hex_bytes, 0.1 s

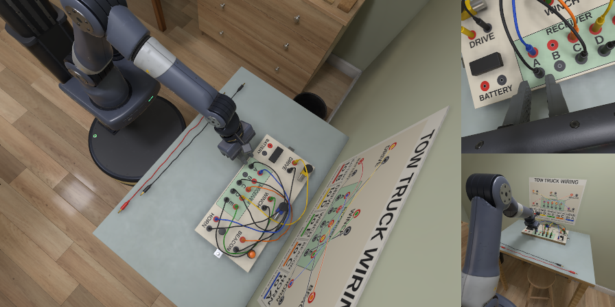R 105 747 231, 42 86 -29, -63 5 -77, 21. Base. Camera 831, 7 95 31, 100 -7 0

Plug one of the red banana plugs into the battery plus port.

7F37F06FD83673D90FCE6800800800
